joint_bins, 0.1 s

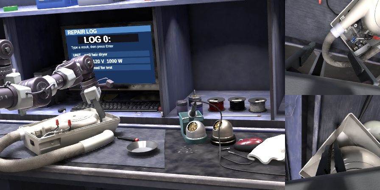R joints 75 8 -11 28 6 -94 58, 749 -326 980, 12 -22 -97, -92 -39 -3, 11. L joints 134 -14 -134 83 -37 48 -167, 508 -80 1078, 0 0 -100, 0 -100 0, 104. Torso joints 735. Camera -829 -1184 1507, 89 38 -24, 37 -92 -10

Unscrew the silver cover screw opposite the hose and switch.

128 128 127 129 128 127 128 0 128 128 128 128 128 128 128 255 128
